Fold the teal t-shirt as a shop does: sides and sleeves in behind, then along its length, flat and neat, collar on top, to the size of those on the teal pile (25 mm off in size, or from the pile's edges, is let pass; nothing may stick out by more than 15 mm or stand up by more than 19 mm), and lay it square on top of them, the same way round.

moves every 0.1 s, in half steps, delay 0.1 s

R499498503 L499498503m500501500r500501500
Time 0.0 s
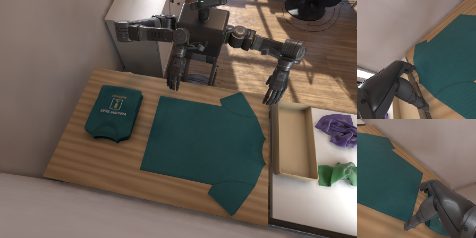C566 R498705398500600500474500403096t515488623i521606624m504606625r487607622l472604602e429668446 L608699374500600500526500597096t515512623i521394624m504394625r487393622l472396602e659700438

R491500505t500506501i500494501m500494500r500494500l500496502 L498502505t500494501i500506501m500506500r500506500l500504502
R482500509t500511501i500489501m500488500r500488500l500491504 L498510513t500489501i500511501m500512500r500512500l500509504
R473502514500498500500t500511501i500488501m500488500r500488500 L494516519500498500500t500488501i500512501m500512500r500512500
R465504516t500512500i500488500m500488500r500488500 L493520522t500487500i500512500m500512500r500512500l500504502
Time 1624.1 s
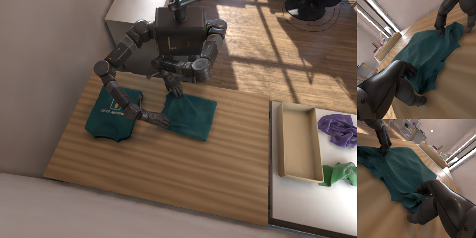C566 R470763360517599500598483498061t515509624i521584626m504585625r488585621l472587609e392713419 L487763413511599489431515571071t515496624i521410626m504410626r487410622l473410609e529693404

R507500501500500496500t500505500i500495500m500495500r500495500l500496500 L507502496496500497500t500495500i500504500m500505500r500504500
R508500502500500496500t500504500i500495500m500495500r500495500l500495500 L507502496496498497500i500504500m500505500r500504500
R510502502500500496500t500504500i500495500m500495500r500495500 L507502496496498497500i500504500m500505500r500505500l499497498
R510502502501500493500t500504500i500494500m500495500r500495500l500496500 L507502496495500496500t500494500i500504500m500505500r500505500l499497498e492494502
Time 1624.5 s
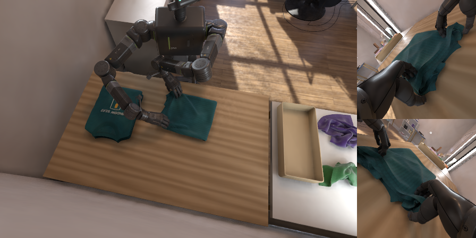C566 R471763360520598499598480498050t515514624i521578626m504579625r488579622l472580609e392714419 L488763412512598488431517570063t515494624i521415626m504417626r487416622l474417611e529692404

R508502502501500493500t500504500i500494500m500495500r500495500l500496500 L509502495i500505500m500505500r500505500l499497498e491492505
R508502502499500494500t500504500i500494500m500495500r500495500l500495500 L507504496495500496500i500505500m500506500r500505500l499492498e491494505
R510502502499500494500t500505500i500494500m500495500r500495500l500495500 L507504496495500496500t500494500i500505500m500506500r500505500e490498503
R508502502501500493500t500505500i500494500m500495500r500495500l500495500 L508504498494500494500i500505500m500506500r500506500e488498504
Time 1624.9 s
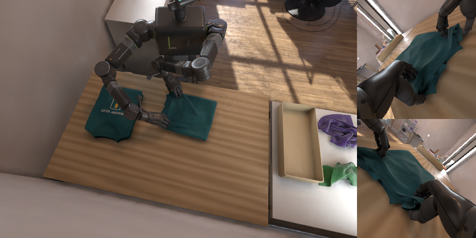C566 R472763360524597499597476498040t515517624i521571626m504573625r488573622l472575609e392715419 L489763411514598486431520570054t514491624i521421626m504423626r488422622l473416611e528691404

R507502501502500490500i500494500m500495500r500495500l500495500 L509504495494500494500i500506500m500506500r500506500e488498504
R507502501500500491500t500505500i500494500m500495500r500495500l500495500 L509504495494500494500t500493501i500506500m500506500r500506500e487496505
R508502502499500494500t500504500i500494500m500494500r500495500l500495500 L510506497494498494500i500506500m500506500r500506500e485496506
R510502502t500504500i500493500m500494500r500495500l500495500 L509506495494498492500t501494500i500506499m500506499r500506500e481498508
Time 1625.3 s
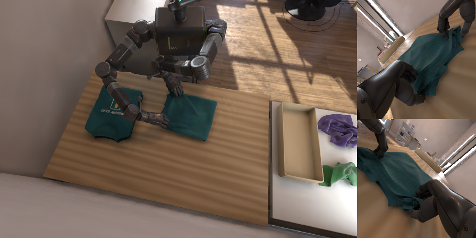C566 R473763360529596499596471498029t515522624i521564626m504567626r488567622l472569609e392717420 L490762410516597483432523569045t514489624i521428626m504430626r488429622l473410609e527689405

R510500502t500505500i500493499m500494499r500495500l500494500 L509506495493500490500t500494500i500506500m500506500r500506500e480500509
R509500500t500505500i500493499m500494499r500495500l500494500 L509508495493500490500t501494500i500505500m500506500r500506500e480498509
R509498500t500505500i500494500m500494500r500495500l500494500 L509506495t500494500i500504500m500505500r500506499
R507496501t500505500i500495500r500495500l500494500 L509506495495500496500t500494500i500506500m500506500r500506499
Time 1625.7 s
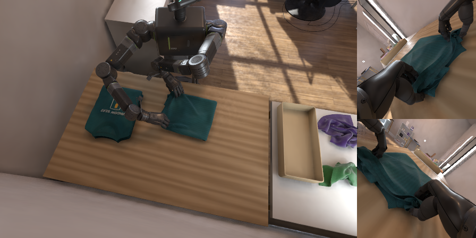C566 R475763360531595499595469498017t515527624i521557625m504560625r488560622l472562609e392718420 L491762409520596480433529568034t515485624i521435626m504438626r488436622l472410609e524688406

R507496501t500506500i500494500m500495500r500495500l501494500 L511506494t500494500i500505500m500506500r500506500
R507498501t500507500i500493499m500494500r500495500l501494500 L509504495t500495500i500505500m500506500
R505498502t499508499i500493498m500493499r500495500l500494500 L509502495t500495500i500506500m500506499r500505500
Rt499504499m500493499r500494500l500495500 L507500496t500495500i500506500m500506499r500506500
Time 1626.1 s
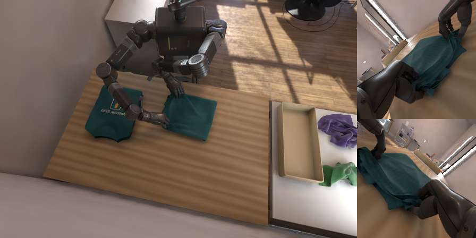C566 R476762360531595499595469498010t516529625i521552626m504555626r488555622l473554610e393718419 L492762408522595478433531568022t515479624i521440626m504444626r488443622l472410609e524687406

Rt500508498i500497499m501496498r500494500 L507500496t500494500i500506500m500506500r500506500
Rt501524493i499491496m501494496 L505498497t500494500i500507499m500505500r500505500
Rt503537486i498485493m501491495r500497499 Lt499494500i500507499m500505500r500505500
Rt504543480i497480490m501489494 Lt499493499i500507498
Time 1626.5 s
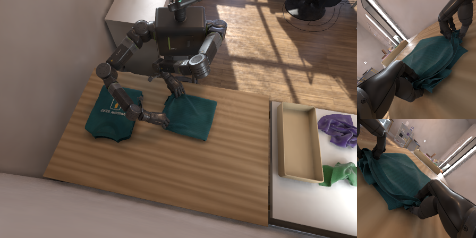C566 R476762360531595499595469498006t516529625i522548625m504552626r487549623l472549610e393718419 L493762407522595478433531568012t516475625i521447626m504450626r488450622l472410609e525687406

Lt499492500
Rt504539481 Lt500488497i500506498m501504497
Rt504539481 Lt501474492i499512495m501508495l500501500
Ri497478489m500488494 Lt503462483i497520490m501511493l500502501
Lt503462482i497521489m501512493
